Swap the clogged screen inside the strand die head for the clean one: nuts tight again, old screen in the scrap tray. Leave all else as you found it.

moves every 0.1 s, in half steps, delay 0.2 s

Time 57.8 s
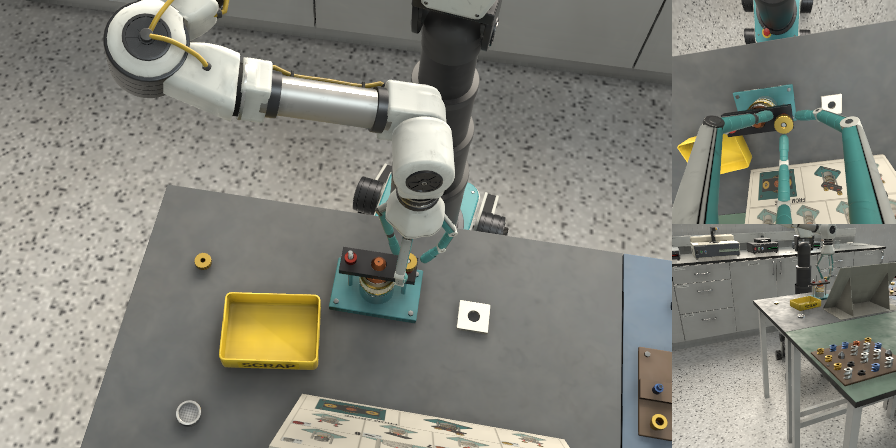C562 R525790387500600500549500413040t500474700i523513699m477513700e440695413

R502498502500666500500e496552522
R502498502500666500500t500502500i498499500m502499500
R502498502500664500500t500505498i494496498m506496498
R502500500500658500500t500502500i498499500m502499500e500550522
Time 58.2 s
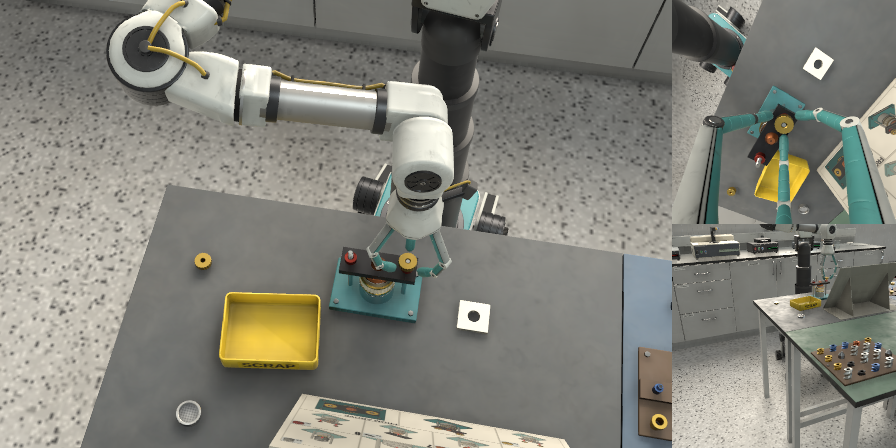C562 R525790387500600500462500408039t500474700i523513699m478513700e439703416

R502500500500618500500t500504500i497498500m504498500
R502500500500574500500i498499501
R504498501500536500500t500504500i497498500m504498500
R504498501500510502500t500504500i496498500m504498500
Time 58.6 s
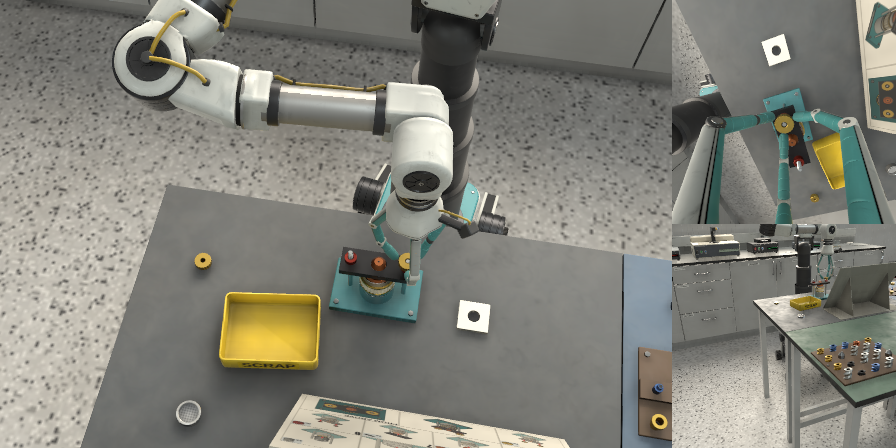C562 R525790387501600500411501454029t500479699i518510699m482510699e439710419

R504498501500460502500t500503499i496498499m503498499
R504498501500408500500t500510496i486493495m513492495
R502498502500366500500t500517493i477487490m522486490e495452483
R502498502500346500500t500519493i475483489m527486489
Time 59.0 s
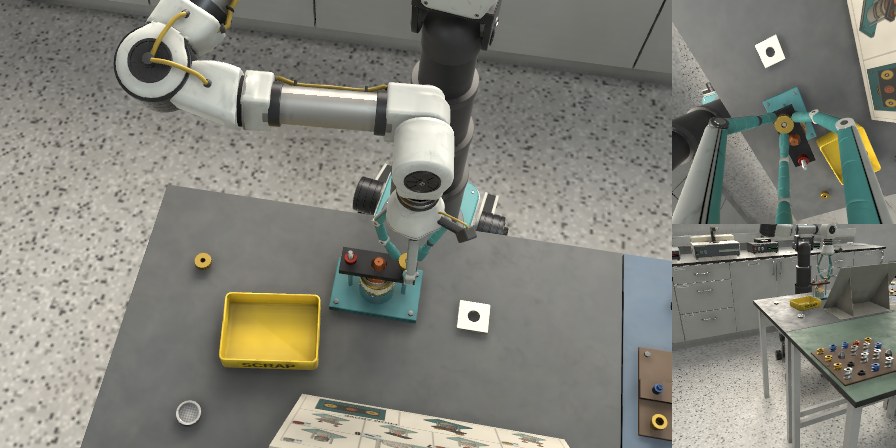C562 R525790387500600500417500444026t500481699i516511699m483509699e439709418

R502496502500340500500i477483490
R502496502500338500500m526488489e499444482
R502496500500338500500
R504496501500336500500
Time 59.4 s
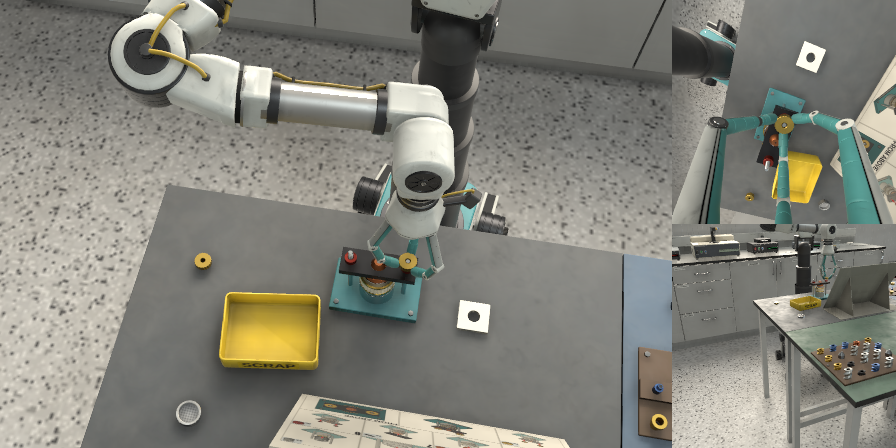C562 R525790387500600500487500401024t500482698i515511699m484508699e439701415

R504496501500336500500e503442482
R504496503500336500500
R504496503500336500500i477482489m526488489
R504496503500336500500
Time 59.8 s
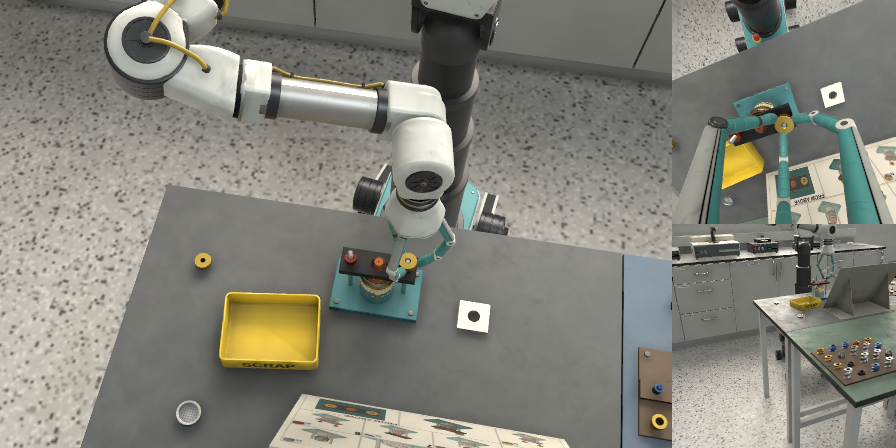C562 R525790387500600500568500427024t500482698i515511699m484508699e440692412

R504496503500336500500e511450486
R504496503500336500500t500518494i478482490m527489489
R504496503500336502500
R504496503500336502500e517448485
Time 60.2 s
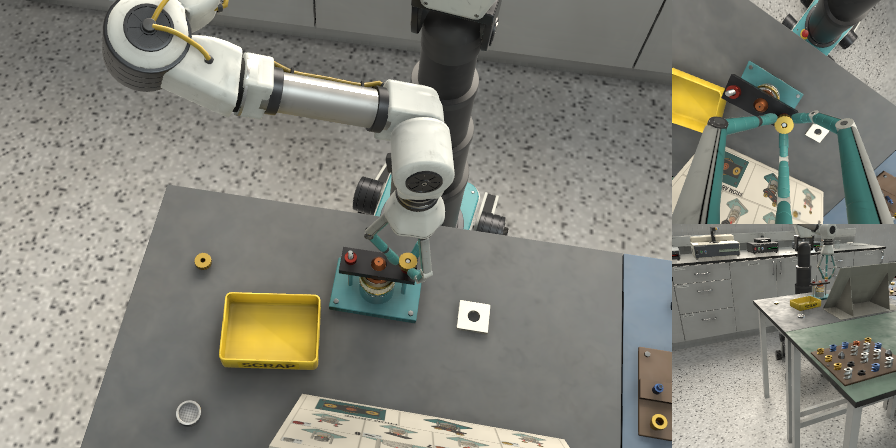C562 R525790387501600500600499506024t500482698i516510699m484509699e442685409

R502496502500336502500
R502496502500336500500
R502496502500336500500
R502496502500336500500e516450491
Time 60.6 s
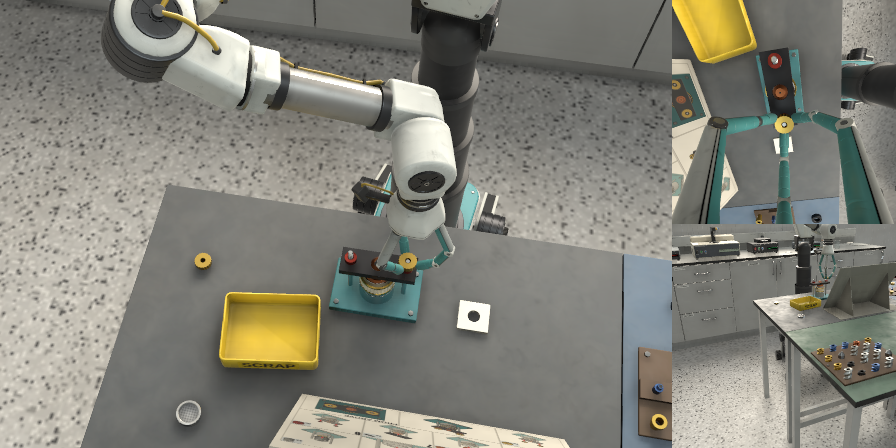C562 R525790387500600500558500581024t500482698i516509699m485509699e445677407

R502496502500336500500
R502496502500336500500
R502496502500336500500
R500496502500336500500e524452492
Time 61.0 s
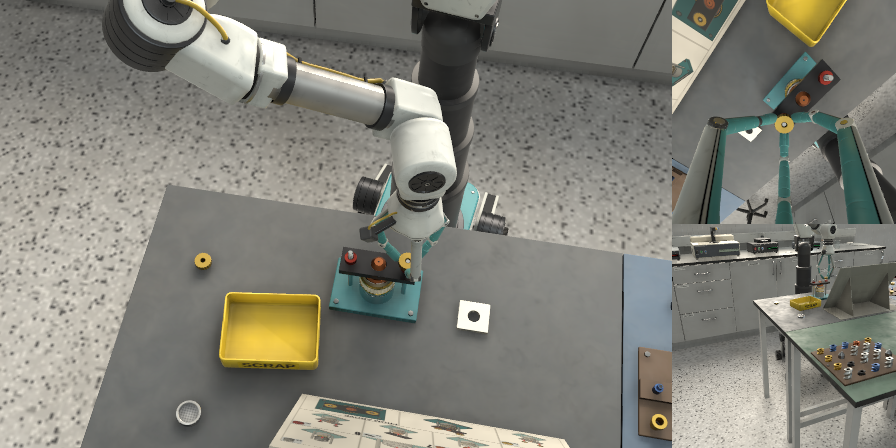C562 R525790387500600500474500596024t500482698i517509699m485509699e448670405

R500496502498336500500
R500496500498344500500
R502496500498386500500
R502496500500434500500
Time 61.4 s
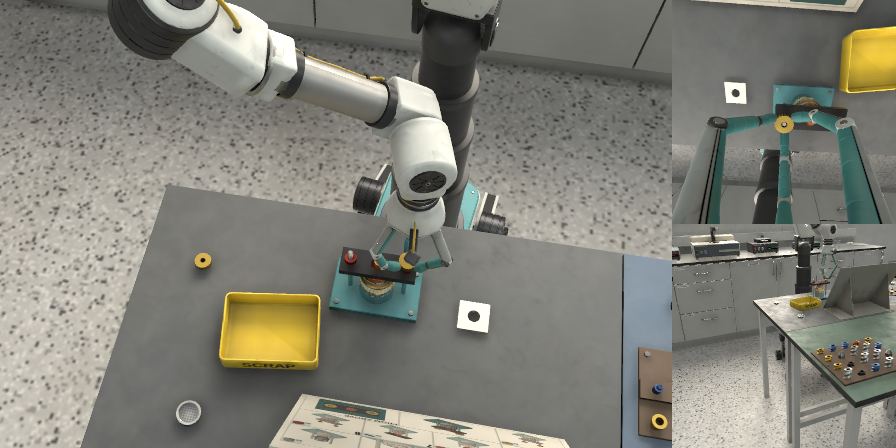C562 R525790387500600500409500541024t500482698i517509699m486509699e452663403

hold
hold
Ri475483489m524488490
hold
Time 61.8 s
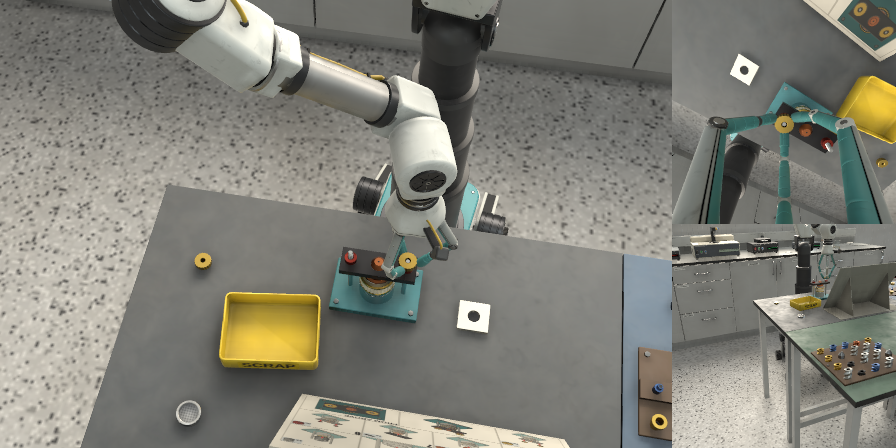C562 R525790387500600500401500514024t500482698i517509699m486509699e454661403

Rt500513496i481487492m519491493
Rt500505499i494496498m507497498
R502496500500508500500t500499500i501500500m500501500
R502496500500536500500t500499500i501501500m499501500
R502498500500572500500t500498500i502501500m499501500
R502498500500610500500t500498500i502501500m499501500e481528507
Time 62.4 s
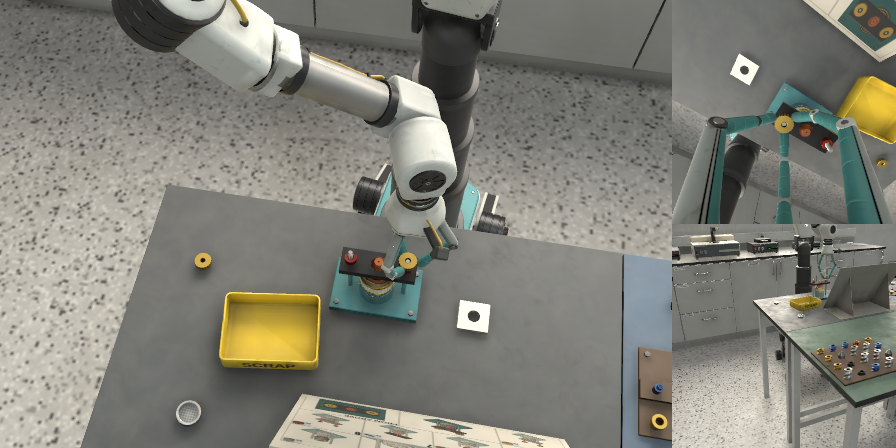C562 R525790387500600500402500518028t500480699i518510699m484511699e453661403

R502500502500638502500t500497500i503502500m497501500
R504500503500654502500m497501499
R504498503500662502500i502501500m496501500
R502498502500666500500t500498500i501501500m497501500e476546512
